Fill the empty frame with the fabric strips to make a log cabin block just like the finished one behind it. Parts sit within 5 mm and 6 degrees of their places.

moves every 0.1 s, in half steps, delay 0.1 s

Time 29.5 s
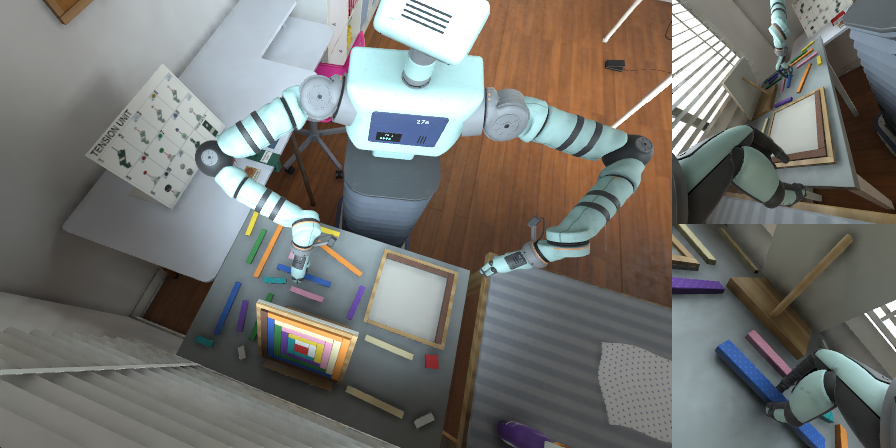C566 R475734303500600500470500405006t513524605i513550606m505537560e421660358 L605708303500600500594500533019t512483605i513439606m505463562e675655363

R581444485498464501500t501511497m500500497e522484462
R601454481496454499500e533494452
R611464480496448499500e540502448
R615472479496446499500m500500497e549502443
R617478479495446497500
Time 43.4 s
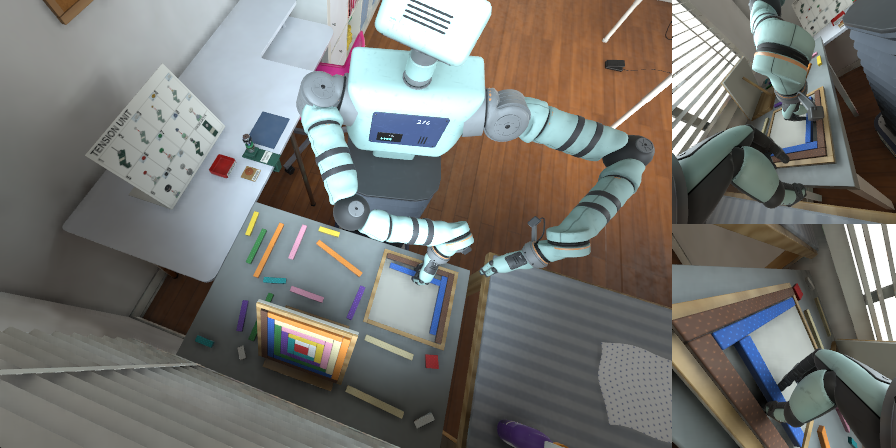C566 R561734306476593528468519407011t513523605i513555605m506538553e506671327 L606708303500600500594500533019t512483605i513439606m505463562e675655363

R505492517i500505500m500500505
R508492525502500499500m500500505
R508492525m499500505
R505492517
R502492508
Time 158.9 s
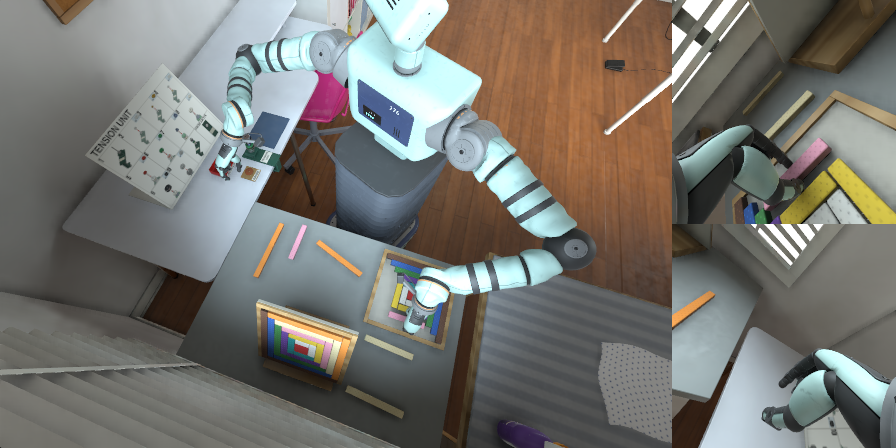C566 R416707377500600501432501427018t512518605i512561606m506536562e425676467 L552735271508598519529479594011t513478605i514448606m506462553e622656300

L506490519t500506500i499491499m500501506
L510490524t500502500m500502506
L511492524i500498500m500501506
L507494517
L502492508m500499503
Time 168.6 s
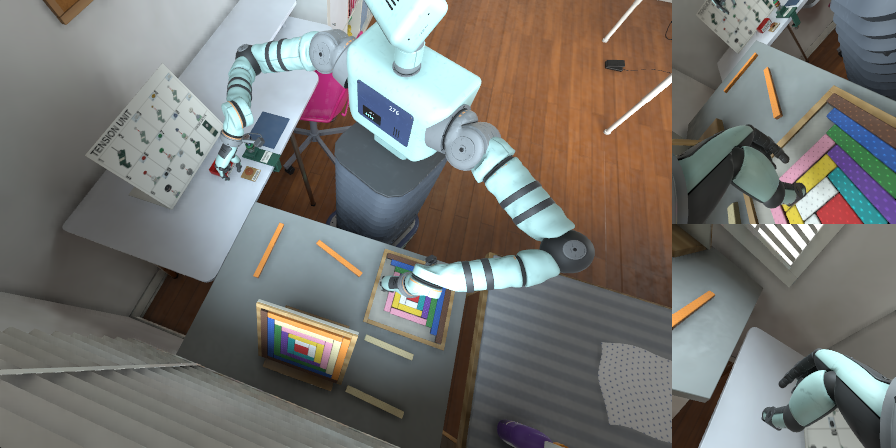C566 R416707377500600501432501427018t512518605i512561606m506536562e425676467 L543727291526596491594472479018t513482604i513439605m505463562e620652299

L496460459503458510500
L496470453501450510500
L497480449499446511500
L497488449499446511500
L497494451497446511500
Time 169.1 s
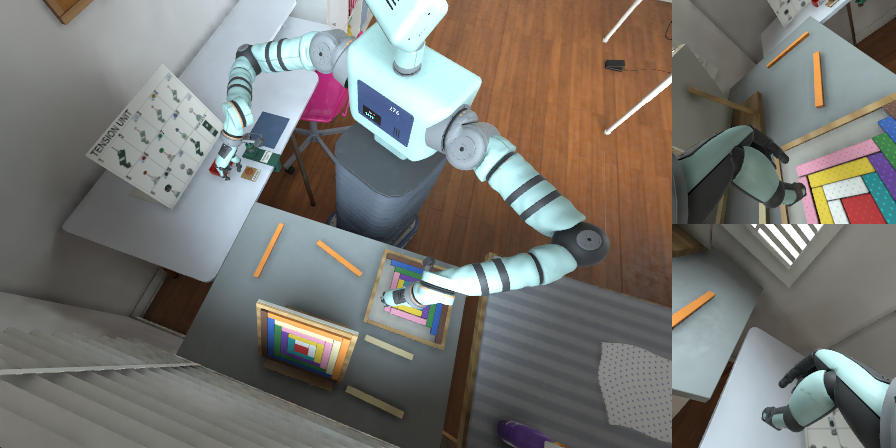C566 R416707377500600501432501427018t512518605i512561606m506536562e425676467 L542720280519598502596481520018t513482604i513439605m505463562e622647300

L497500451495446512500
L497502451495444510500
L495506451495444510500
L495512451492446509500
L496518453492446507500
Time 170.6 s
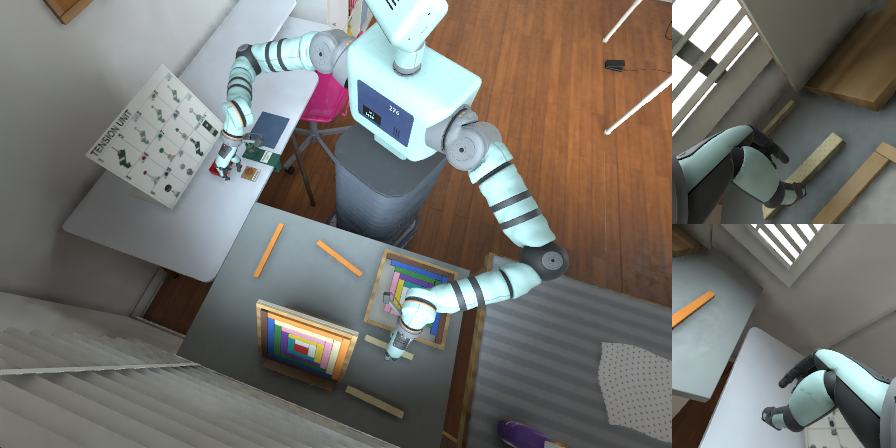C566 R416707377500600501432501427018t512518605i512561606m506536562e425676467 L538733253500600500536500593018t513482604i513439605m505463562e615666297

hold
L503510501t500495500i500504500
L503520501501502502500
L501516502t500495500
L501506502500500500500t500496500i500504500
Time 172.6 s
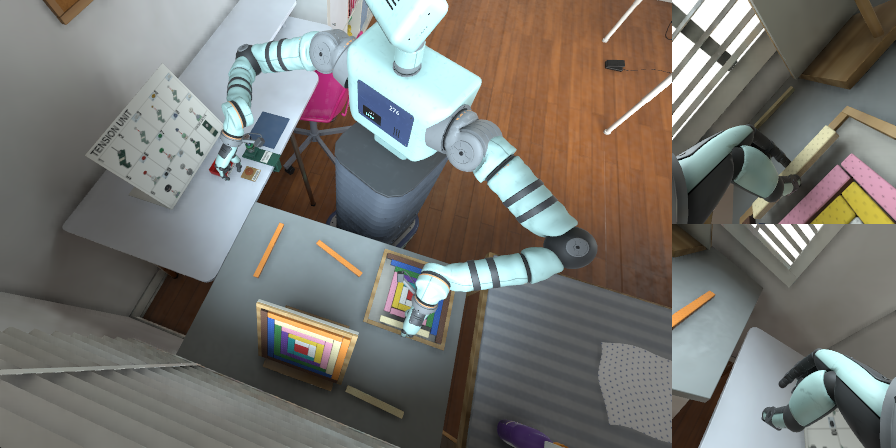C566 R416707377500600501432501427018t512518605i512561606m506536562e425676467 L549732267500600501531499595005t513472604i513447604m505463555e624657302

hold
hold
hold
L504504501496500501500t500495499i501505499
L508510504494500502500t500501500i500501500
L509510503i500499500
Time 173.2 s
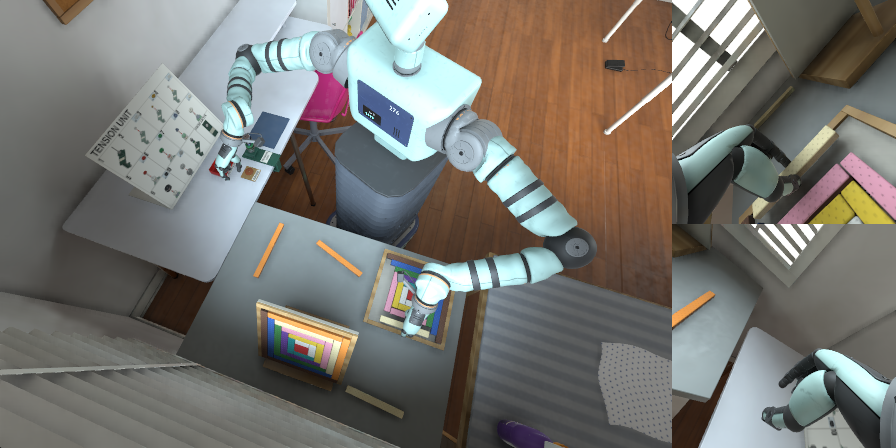C566 R416707377500600501432501427018t512518605i512561606m506536562e425676467 L550733267500600499531501595005t513473604i513446605m505463554e625658303

L506504500501500497500t500501500i500498500
L503498497519500492500t500502500i500498500
L499492496534500489500t500503500i500497500
L501490510527500492500t500507500i500495500m500500503
L507492523i500496500m500500505
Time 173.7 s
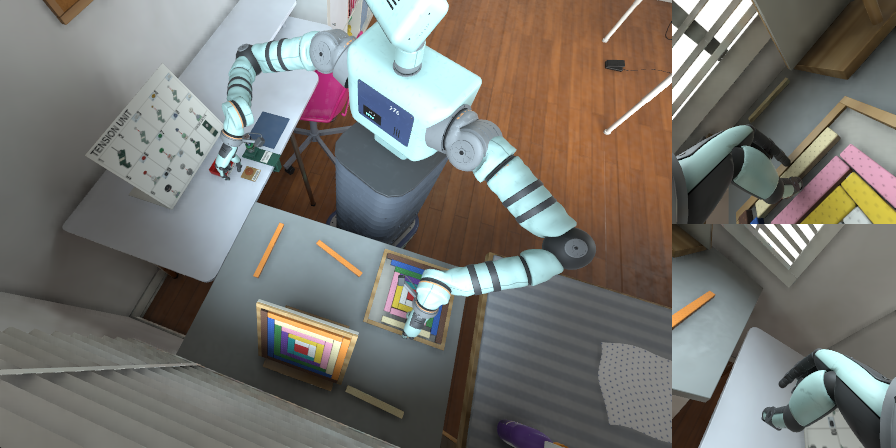C566 R416707377500600501432501427018t512518605i512561606m506536562e425676467 L551733267505599514531485594010t513476604i513443605m505463554e623656301

L509494522t500505500m500500505
L507496517m500500505
L504500505m500501503
L500502500m500501503
L502500506i500500501m500500502
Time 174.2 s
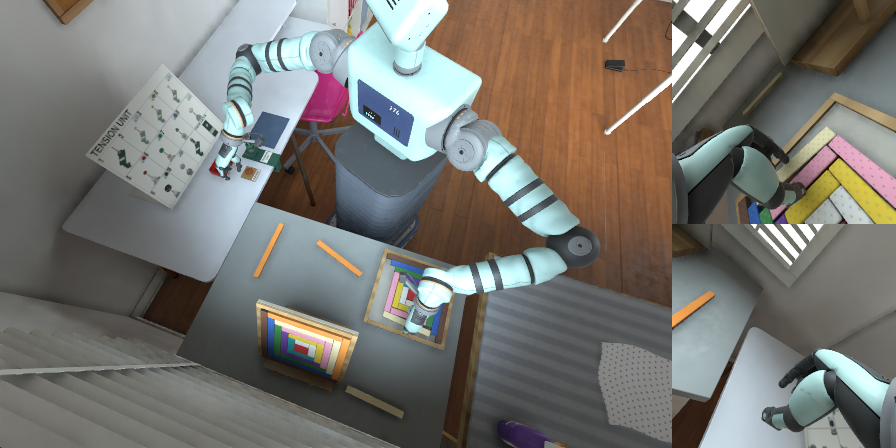C566 R416707377500600501432501427018t512518605i512561606m506536562e425676467 L552733271506599516531483594017t513482604i513439605m505464561e624655301

L506496513
L506494513
L504496505
L501490497
L498482492
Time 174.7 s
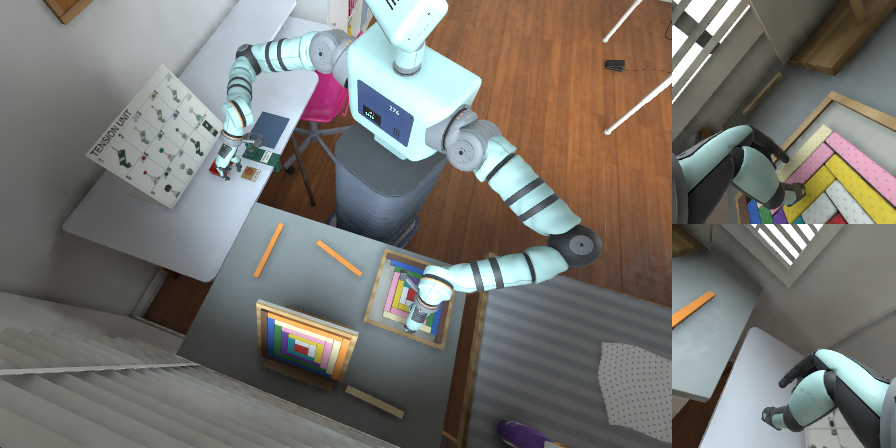C566 R416707377500600501432501427018t512518605i512561606m506536562e425676467 L553733273506599516531483594018t513482604i513438606m505464562e624654302

L496464487
L492450481498502501500
L479444460496502501500
L467446433495504504500
L458460412493504504500
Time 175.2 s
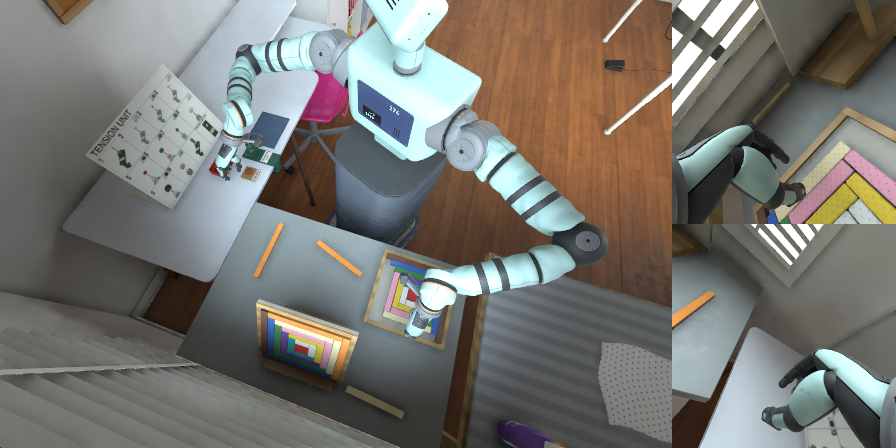C566 R416707377500600501432501427018t512518605i512561606m506536562e425676467 L549722265505599514532485594018t513482604i513439606m505464562e622651300

L453476402490504503500
L452494398489504504500
L452506398489504504500
L452520400489504504500
L454532405489504505500
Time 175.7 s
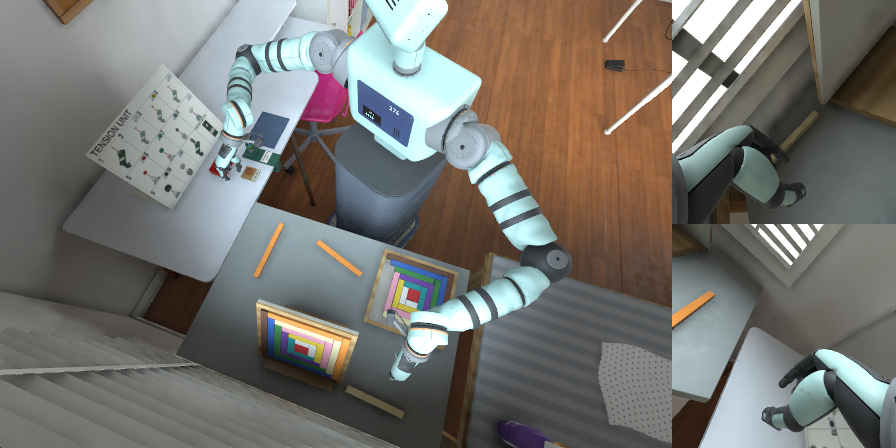C566 R416707377500600501432501427018t512518605i512561606m506536562e425676467 L536719237503600507536493593018t513482604i513439606m505464562e605664293

L463542421489504504500
L472546442490502503500
L483542465
L493534485
L499520496
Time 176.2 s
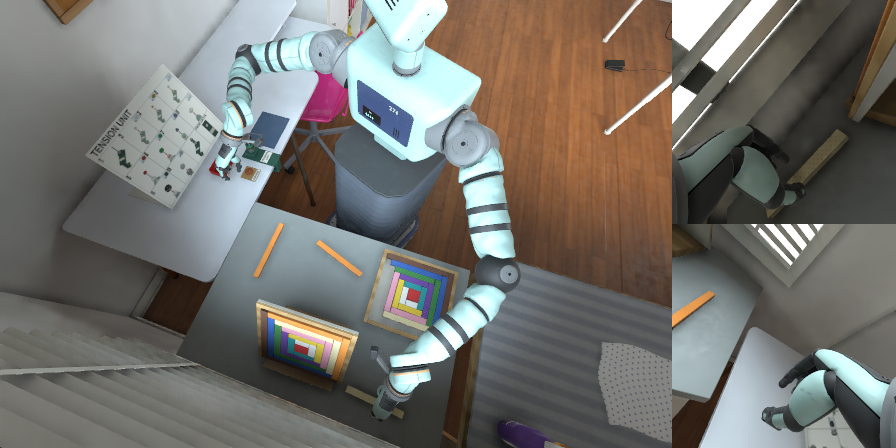C566 R416707377500600501432501427018t512518605i512561606m506536562e425676467 L528731220500600501538499592018t513482604i513439606m505464562e590674292

hold
L503500501
hold
hold
hold
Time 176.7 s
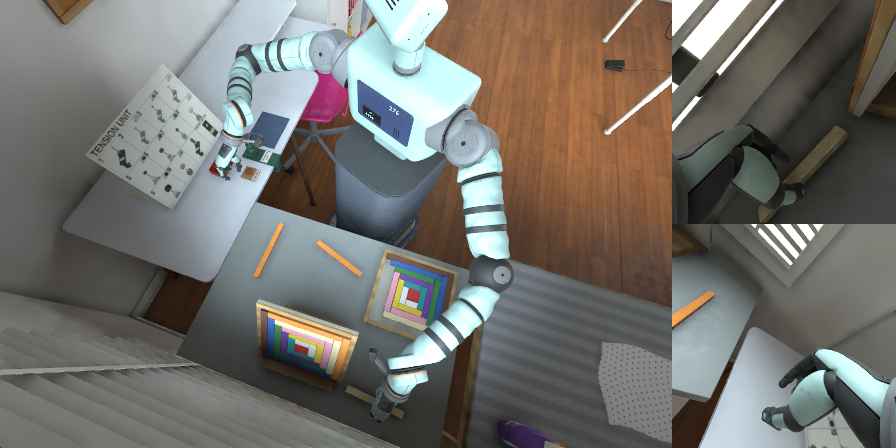C566 R416707377500600501432501427018t512518605i512561606m506536562e425676467 L528733219500600500538500592018t513482604i513439606m505464562e589675292

L498510501498500501500t500496500i500507499
L498520501
L498516501i500506500
L501506502t500497500i500505500
L503500501t500497500i500505500
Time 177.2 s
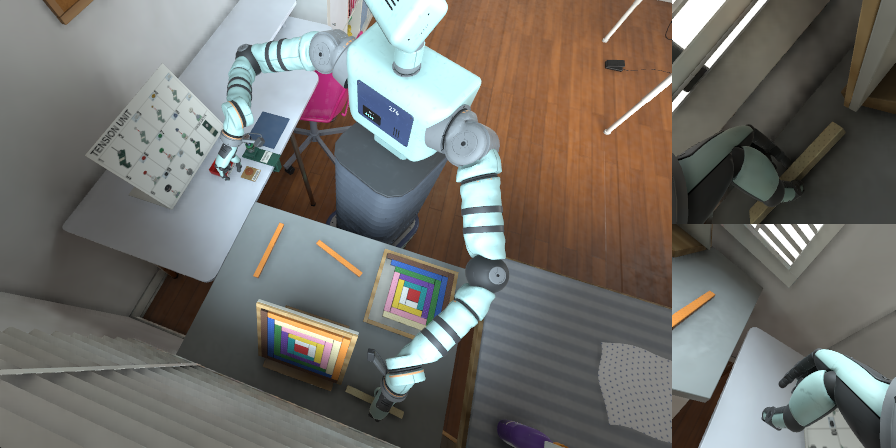C566 R416707377500600501432501427018t512518605i512561606m506536562e425676467 L527737219500600500538500592010t513478604i513446606m505464562e588677292

Li500506500
L501496502500498500500t500497500i501505500
L501490504500500500500t500499500i501503499
L501472510500504500500t500494498i501506497m500500498e511482496
L503452522500510500500t501489497i501509496m500500497
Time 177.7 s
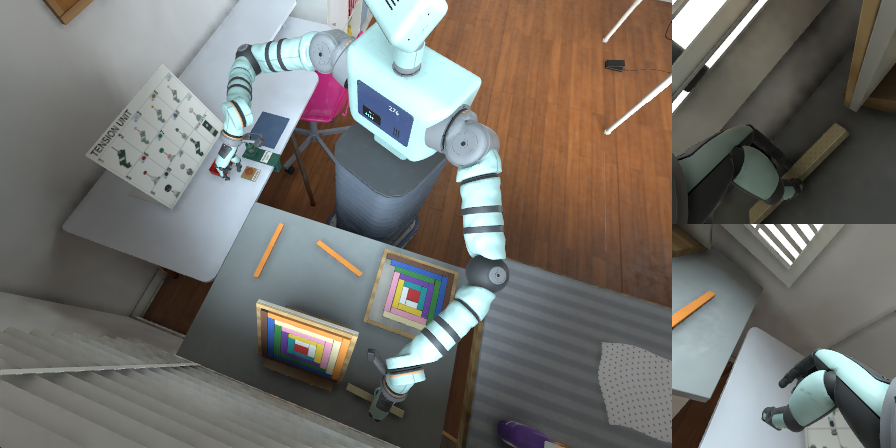C566 R416707377500600501432501427018t512518605i512561606m506536562e425676467 L527735220500600500539500592007t513477604i514450605m505463562e589675292

L507440548500526500500
L510440574500542500500i501509497m500500497
L511450591500552500500
L510462600500556500500m500500497
L510474601502558499500
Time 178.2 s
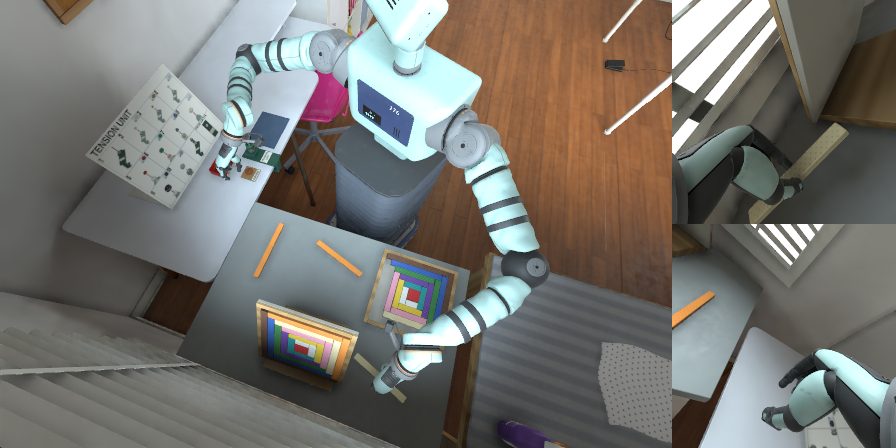C566 R416707377500600501432501427018t512518605i512561606m506536562e426676468 L529722239500600498571501571006t513476604i513451605m505463558e608665294

L510482601502560499500
L510488601502560499500t501489497m500500498
L511494603502560499500
L510500601502558499500
L510506601502558499500m500500498
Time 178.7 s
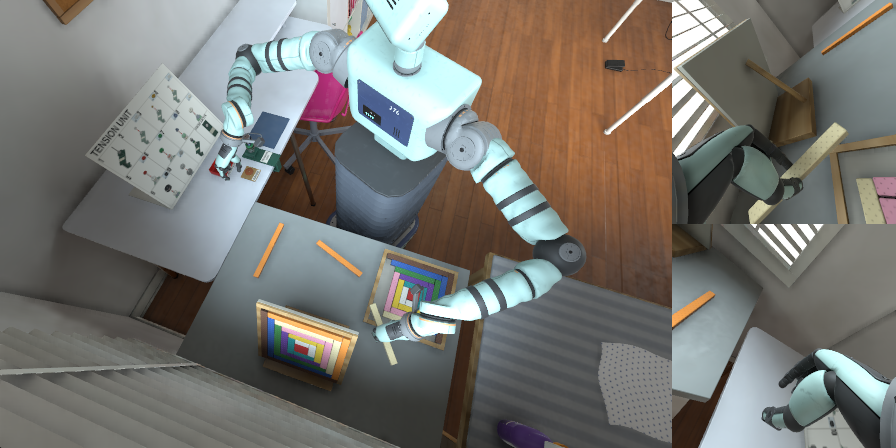C566 R416707377500600501432501427018t512518605i512561606m506536562e425676467 L532720266500600498597500523006t513476604i513451605m505463555e620657299

L510514601502560499500
L510520600502558499500
L508530587503550501500m500499499
L507536571503542501500
L506534546502528499500
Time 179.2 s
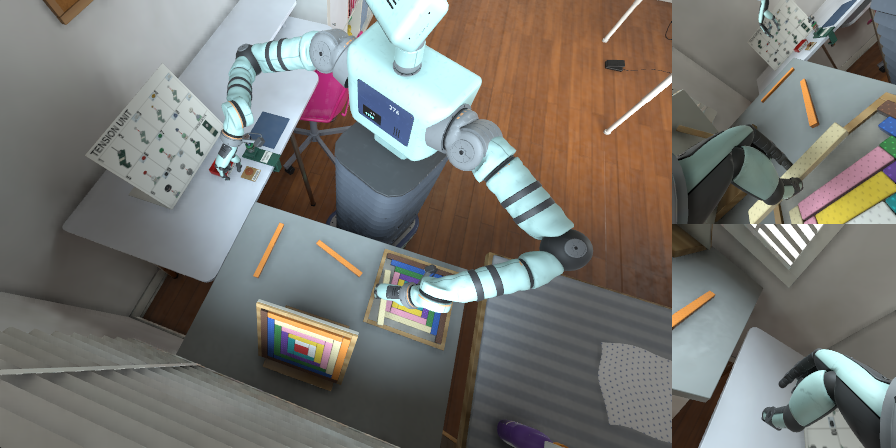C566 R416707377500600501432501427018t512518605i512561606m506536562e425676467 L534727290499600499597500475007t513476604i513451605m505462553e623660301

L501528525502514499500
L502518512
L501506504
hold
L501498502
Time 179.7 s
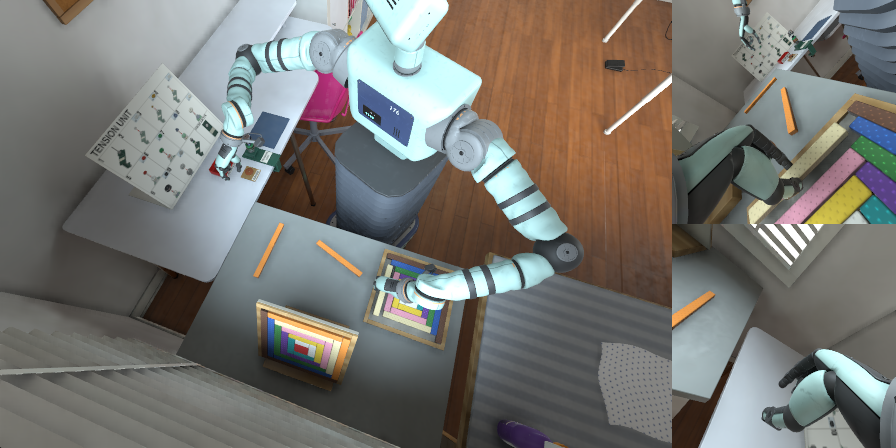C566 R416707377500600501432501427018t512518605i512561606m506536562e425676467 L535732293500600500595500469007t513476604i513451605m505462553e622664302

hold
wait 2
L498502507498498492500t501495499i501504499
L495508510496496487500t501500500i500501500
L497506509t500501500i500499500
L500502508496500495500t500502500i500499500
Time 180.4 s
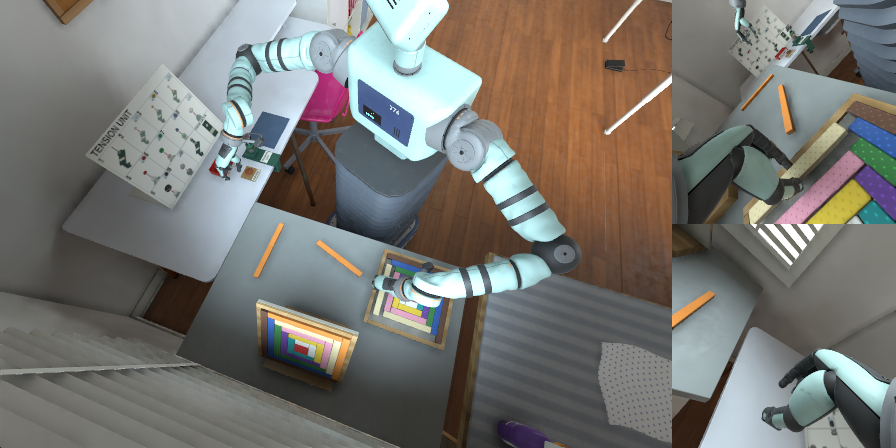C566 R416707377500600501432501427018t512518605i512561606m506536562e425676467 L534733294506600498595494471008t513477604i513450605m505462553e620665301

L500498506495500489500t500502500i500498500
L499496504494500481500t500502500i500497500
L508494500495500485500t500505500i500491500m500501503
L520492496t500503500
L522494497m500501506
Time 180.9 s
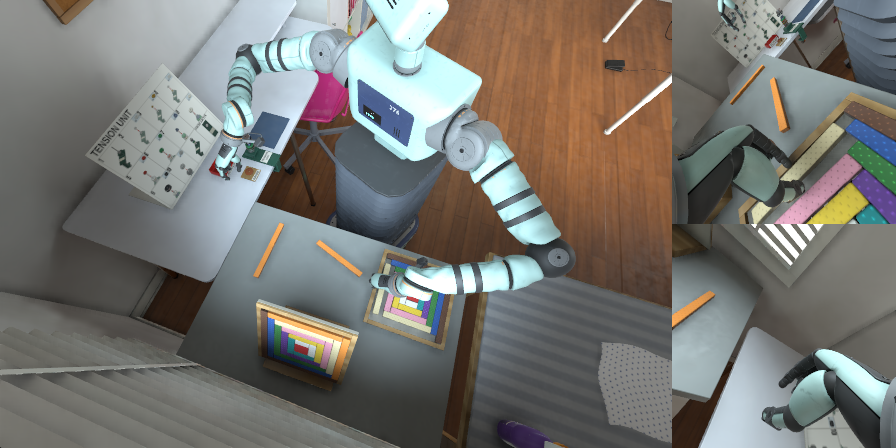C566 R416707377500600501432501427018t512518605i512561606m506536562e425676467 L535733295516599494594483471015t513481604i513444605m505463554e619663299

L518496499t500501500i500497500m500501506
L510500499m500500505
L504502501m500500503
L510500499
L518496497m500500501
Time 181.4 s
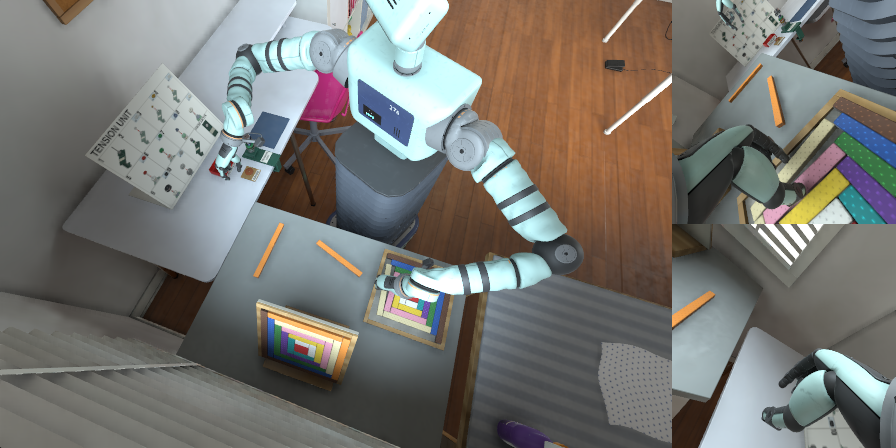C566 R416707377500600501432501427018t512518605i512561606m506536562e425676467 L539733294516599494594483471018t513482604i513439605m505464561e621661300

L514494498i499500500
L504494501i499501500
L497490503
L491482505500498500500
L490466507500496500500
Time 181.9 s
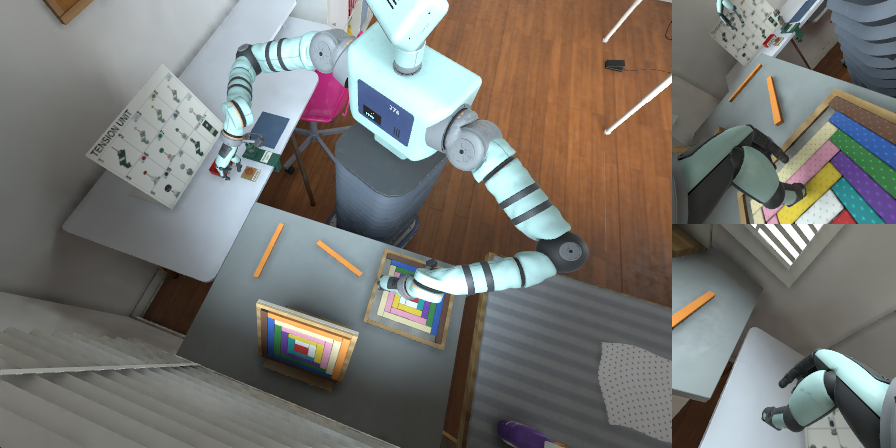C566 R416707377500600501432501427018t512518605i512561606m506536562e425676467 L540732294516599494594483471018t513482604i512439605m505464562e621659300

L486452510501490502500
L473446521501474504500
L457448530502458506500
L449460537500450508500
L443476540500448508500
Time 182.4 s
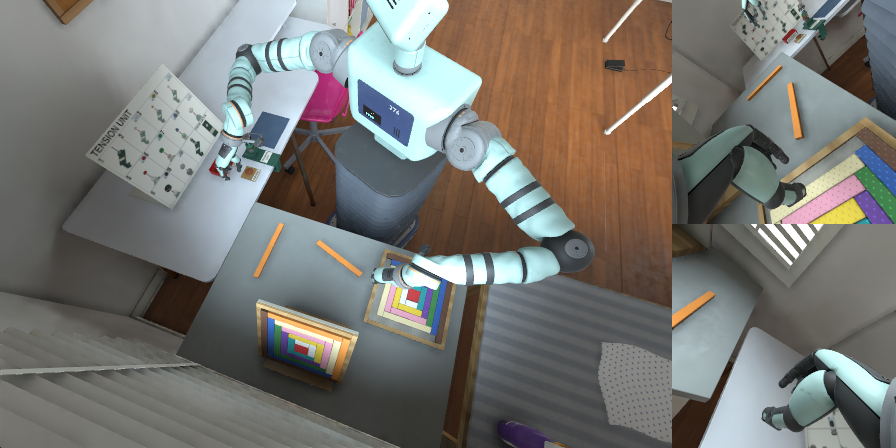C566 R416707377500600501432501427018t512518605i512561606m506536562e425676467 L532720299514599498599486495018t513482604i512439605m505464562e619656298

L443490540500446508500
L443498539499444509500
L443504540499444509500
L442510541499444509500
L442520541496444508500
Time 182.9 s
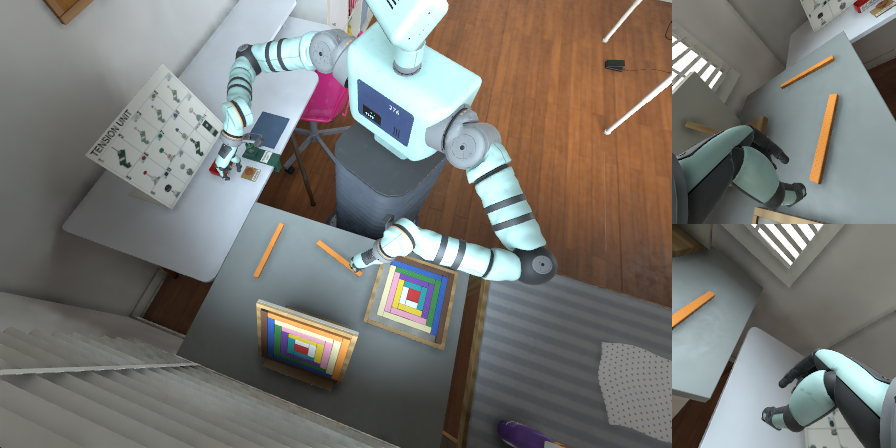C566 R416707377500600501432501427018t512518605i512561606m506536562e425676467 L516720310507600503590493544018t513482604i512439605m505464562e602674295

L445528540494446508500
L452538536494454508500
L463544528495462506500
L479542519499476503500
L490532509498488501500
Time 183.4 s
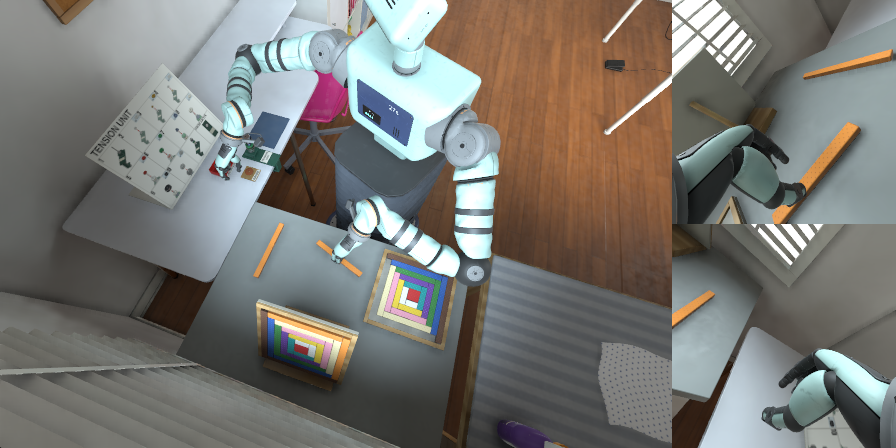C566 R416707377500600501432501427018t512518605i512561606m506536562e425676467 L502729319500600500564500577018t513482604i512439605m505464562e583694301

L499518503
L503506501
hold
hold
L502498499
hold
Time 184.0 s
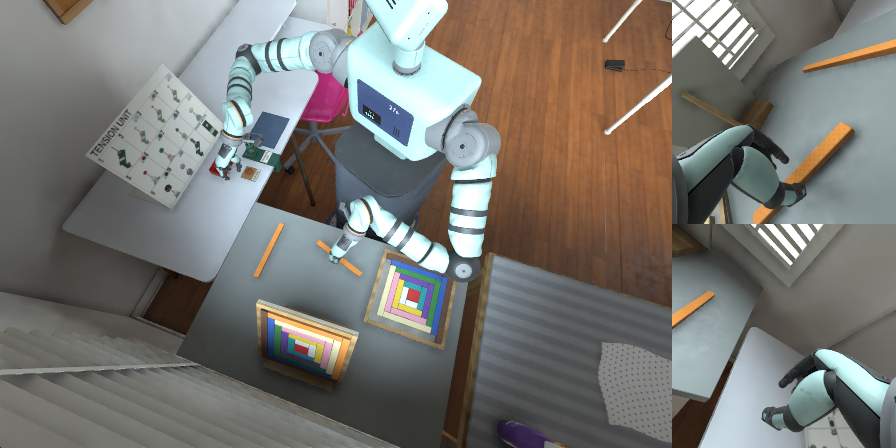C566 R416707377500600501432501427018t512518605i512561606m506536562e425676467 L501733319500600499561501579018t513482604i512439605m505464562e582696303

L503498501
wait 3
L502508499502500499500t500496500i501505500
L502518499
L503514501t500496500i500505500
L503506501t500496500i500505500
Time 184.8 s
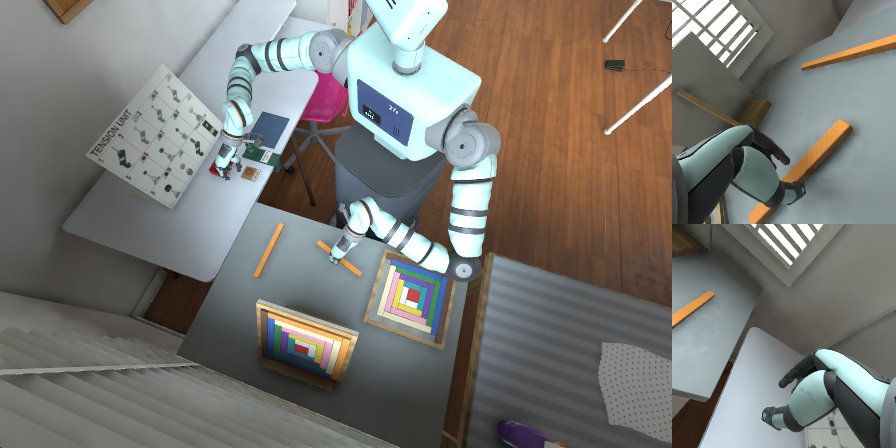C566 R416707377500600501432501427018t512518605i512561606m506536562e425676467 L501736319501600500561500579013t513479604i513443605m505464562e582697303

Li500505500
Lt499496500i500505500
Li500505500
L502492499t500501500i500501500
L506472494t501497499i501505498
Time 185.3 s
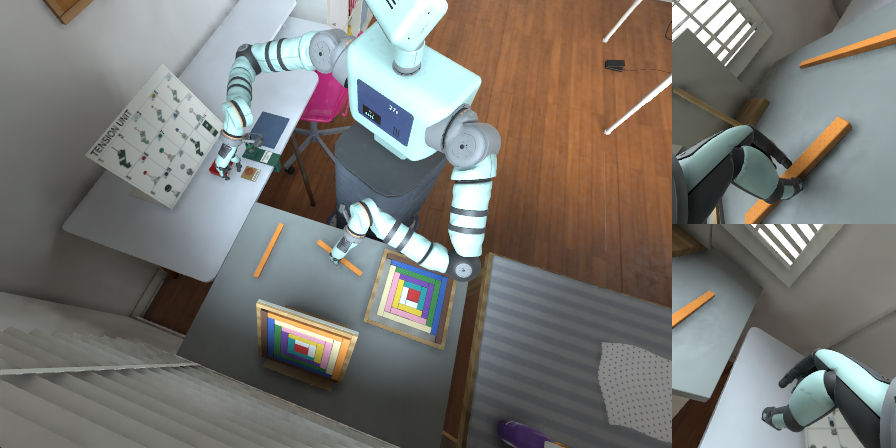C566 R416707377500600501432501427018t512518605i512561606m506536562e425676467 L502737319501600500561500579007t512476605i513448606m505464562e583697303

L516452485501498502500t501492498i501508497m500500498
L533440465502492499500t501489497i501510497m500500497e528460475
L552438444502488499500t501489497i501508497e549442468
L566448429502486499500t501489497i502509497m500500497
L576462420501486497500
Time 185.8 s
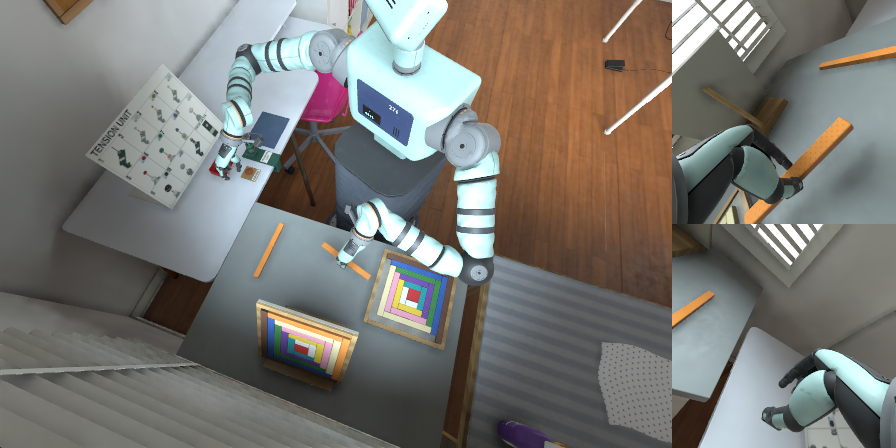C566 R416707377500600501432501427018t512518605i512561606m506536562e425676467 L510724310500600501556499583005t513475604i513450605m505463559e594685297

L580474414501484497500m500500497
L580484413501484497500i501509497
L580494413501484497500
L580502413502484499500t501489497m500500498
L580510414502484499500
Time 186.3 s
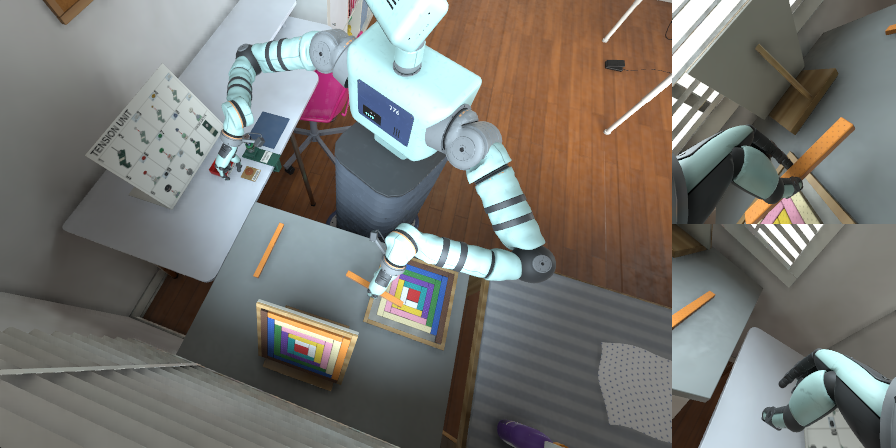C566 R416707377500600501432501427018t512518605i512561606m506536562e425676467 L531720286501600504543496590005t513475604i514450605m505463556e617666299

L577520418501484497500
L566530429499486498500m500499498
L550536445500488500500
L532536467
L517530486
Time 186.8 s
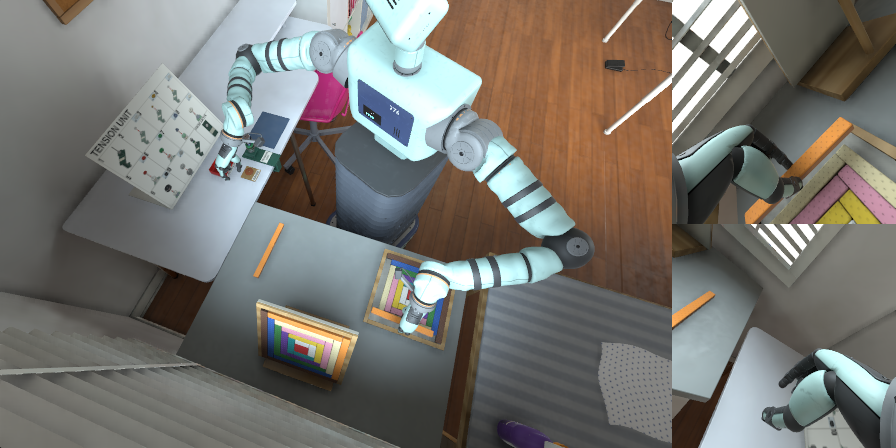C566 R416707377500600501432501427018t512518605i512561606m506536562e425676467 L548727266501600506532494595006t513475604i513450605m505462553e625660303

L508516498499498498500
L501504502
L499500503
L501498502498500501500
hold
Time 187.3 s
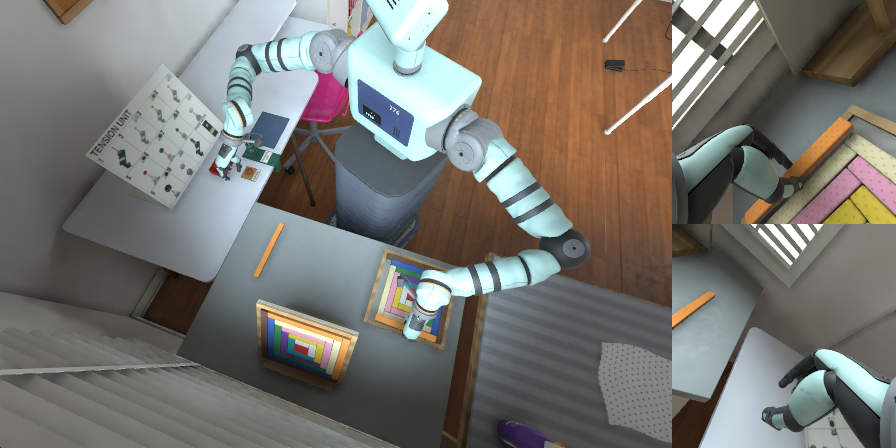C566 R416707377500600501432501427018t512518605i512561606m506536562e425676467 L550731265502600506531494595006t513475604i513450605m505462553e625662303

hold
L497496499503498497500
L495496497507496496500
L497502499505498496500
L501508502
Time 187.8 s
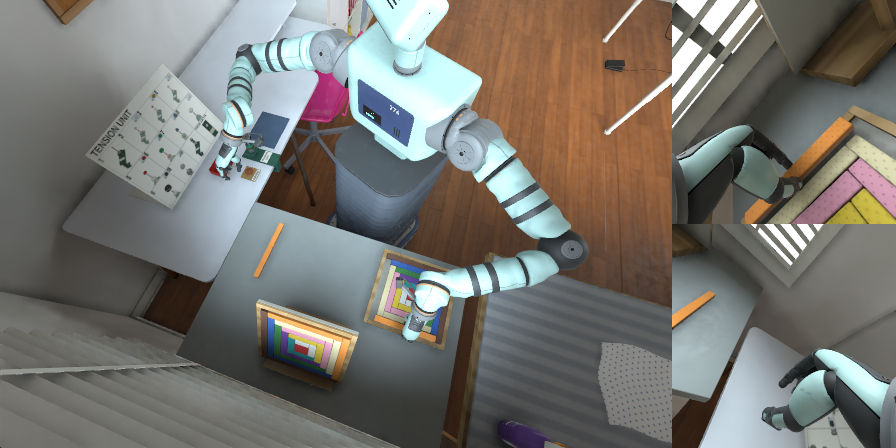C566 R416707377500600501432501427018t512518605i512561606m506536562e425676467 L549731265504600508529491595006t513475604i513450605m505462553e623663302

L502508508
L505502509
L504498507
L503496503
L504496501
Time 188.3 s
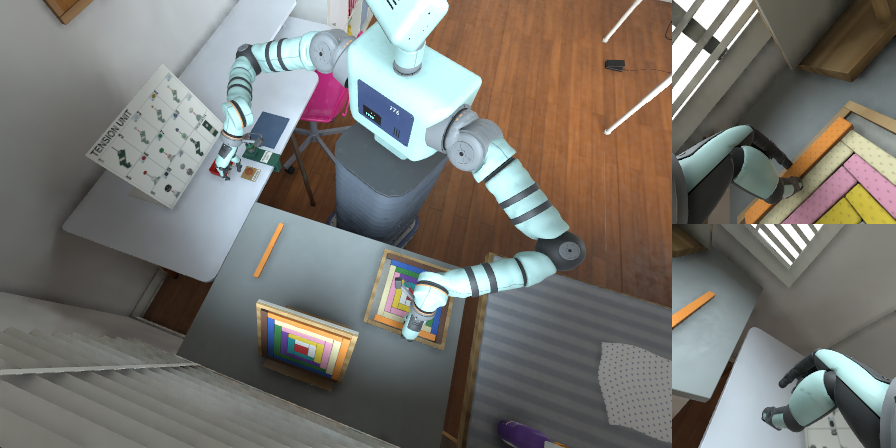C566 R416707377500600501432501427018t512518605i512561606m506536562e425676467 L550733266504600508529491595006t513475604i513450605m505462553e624664303

L506496500
hold
L503498501
hold
hold
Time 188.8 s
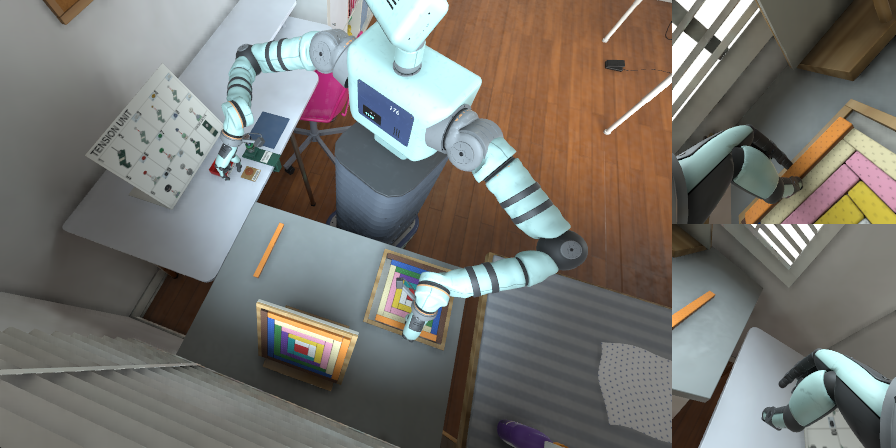C566 R416707377500600501432501427018t512518605i512561606m506536562e425676467 L550733266504600508529491595006t513475604i513450605m505462553e624663303

hold
L501500497517500495500t501494499i501504499
L500502494530498489500t500499500i500501500
L498500494520498492500t500501500i500499500
L497496497508500498500t500502500i500498500
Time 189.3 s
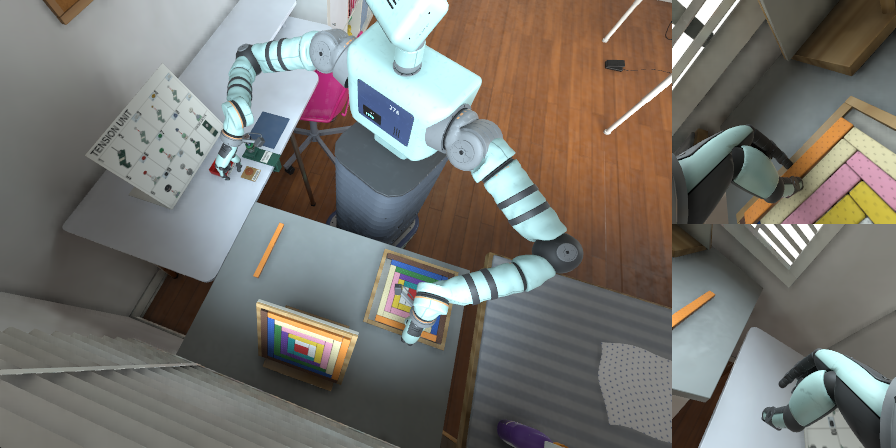C566 R416707377500600501432501427018t512518605i512561606m506536562e425676467 L550734265509597522527476593007t513476605i514450605m505462553e621664301

Lt500502500i500497500
Lt500502500i500497500
L503496501t500506500i500492500m500500502
L501494502t500505500i499492500m500501506
L501486502i499492500m500502506
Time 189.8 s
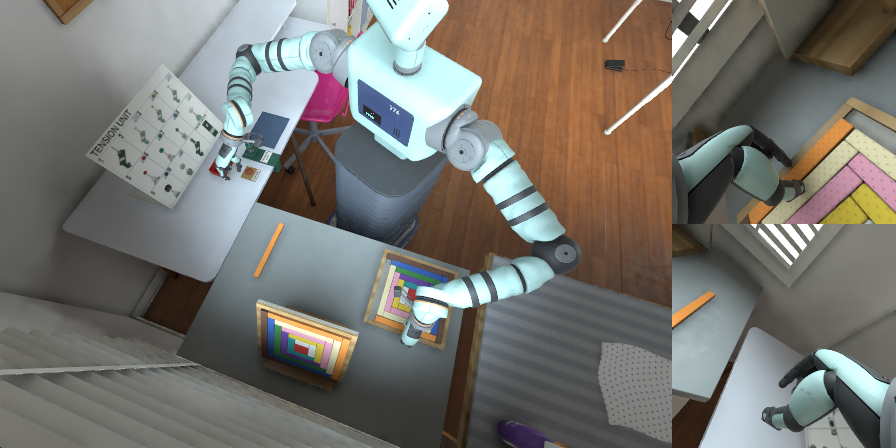C566 R416707377500600501432501427018t512518605i512561606m506536562e425676467 L550733265510597523528475593016t513481605i514442605m505463556e621663300

L499474503m500501506
L488462508498506501500i500499500
L472452519498512501500m500499503
L445452534497524503500
L420456548495536504500
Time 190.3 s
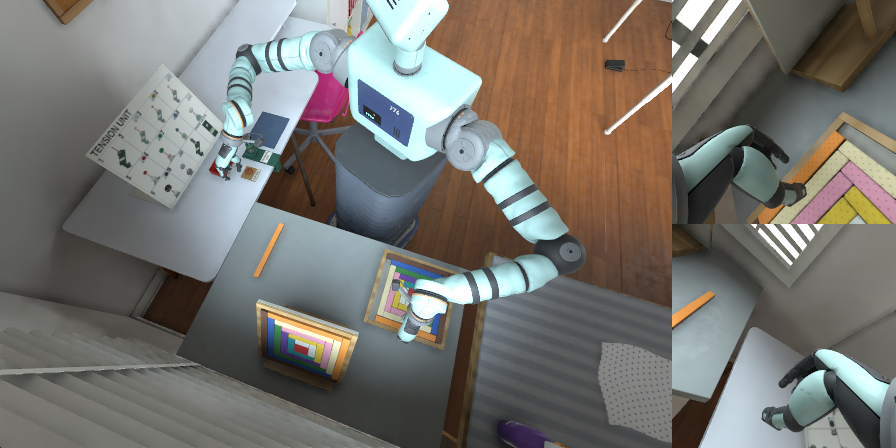C566 R416707377500600501432501427018t512518605i512561606m506536562e425676467 L543724268511597520537477590019t513483605i513439605m505463562e619660299

L403466559495542504500
L396476563495546504500
L392482565495548506500
L392486565496548508500
L392492565496548508500
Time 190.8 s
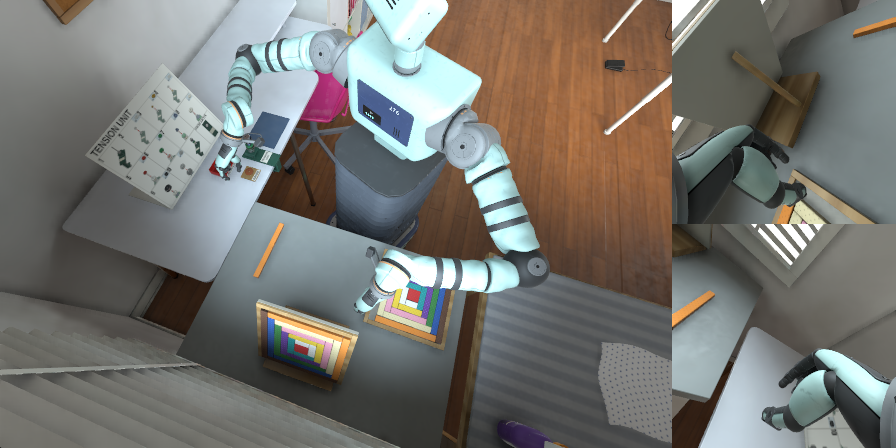C566 R416707377500600501432501427018t512518605i512561606m506536562e425676467 L515718285514599510572483567019t513483605i513439605m505463562e601671293

L392494565496546508500
L394498564499546509500
L394502564499548509500
L394506564499548509500
L394508564499548509500
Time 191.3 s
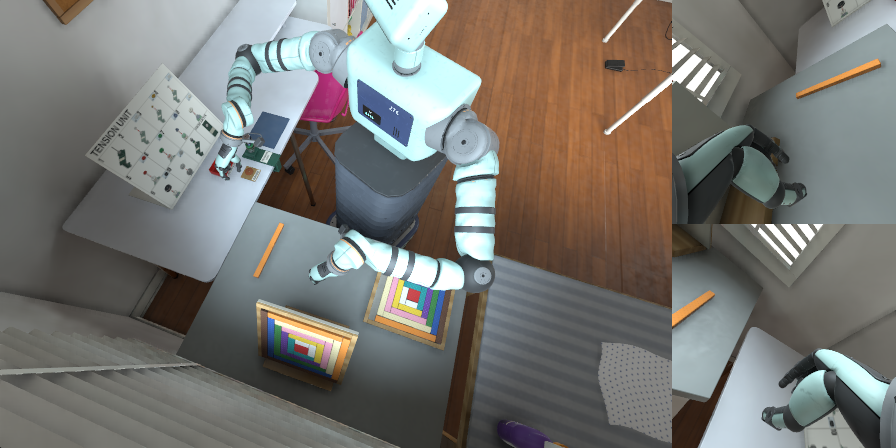C566 R416707377500600501432501427018t512518605i512561606m506536562e425676467 L485719302510599502595490528019t513483605i513439605m505463562e576680293

L396512562500546508500
L396514562501546510500
L397520561501546510500
L401526558501546510500
L415532549502538508500
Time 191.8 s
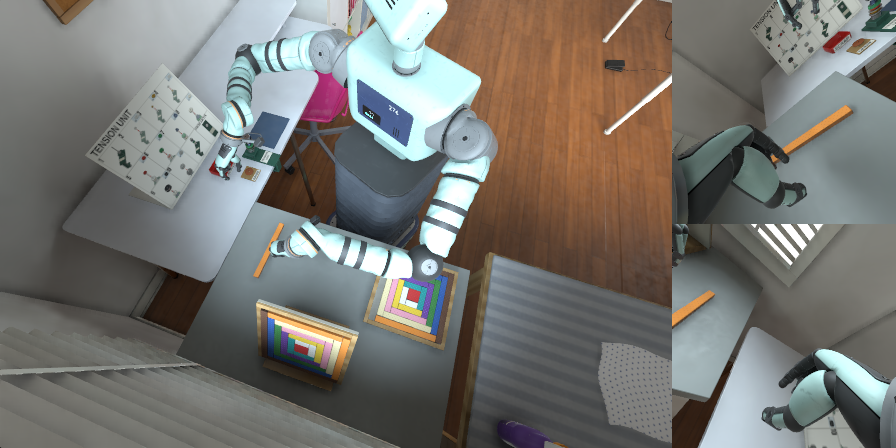C566 R416707377500600501432501427018t512518605i512561606m506536562e425676467 L456724319503600500599497484019t513483605i513439605m505463562e549685302

L433536540502530508500
L458534526502520506500
L479530513501510504500
L493518504501504502500
hold
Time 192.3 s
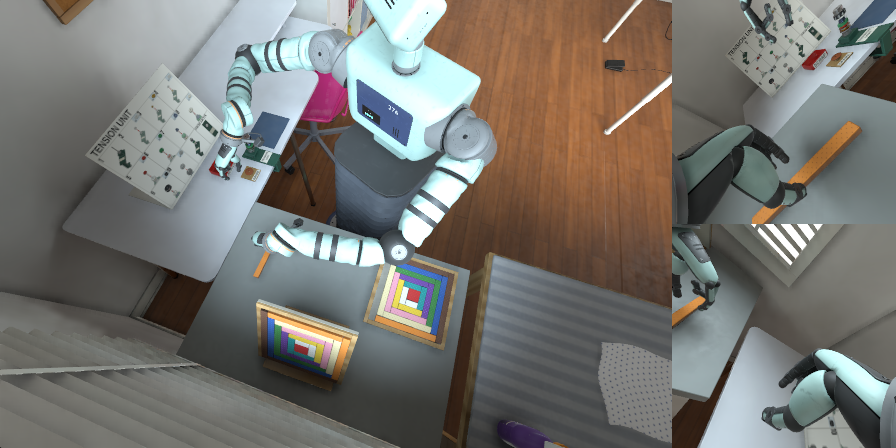C566 R416707377500600501432501427018t512518605i512561606m506536562e425676467 L444732326500600501594500467019t513483605i513439605m505463562e538687311

L504500499
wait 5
L504496499
hold
hold
L504512499t500497500i500502500
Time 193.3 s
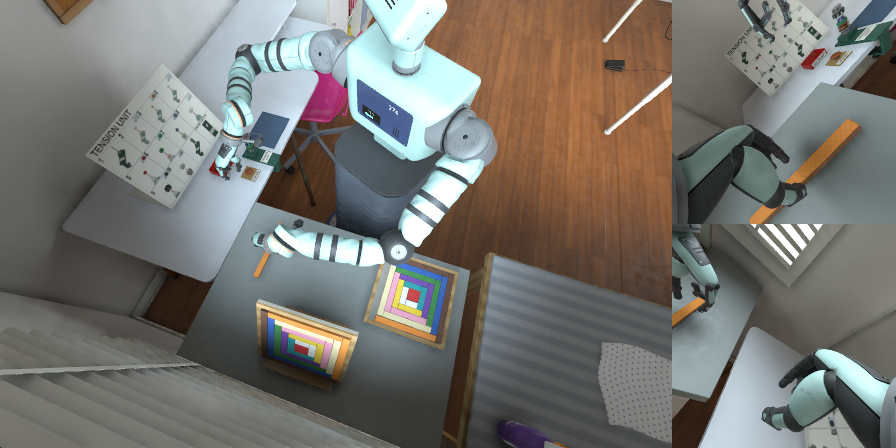C566 R416707377500600501432501427018t512518605i512561606m506536562e425676467 L444733325500600501594500467019t513483605i513439605m505463562e539687311

L506524498498500501500t500495500i500504500
L504518499t500495500
L502506499t500495500i500504500
Lt500496500i500504500
Lt500496500i500504500
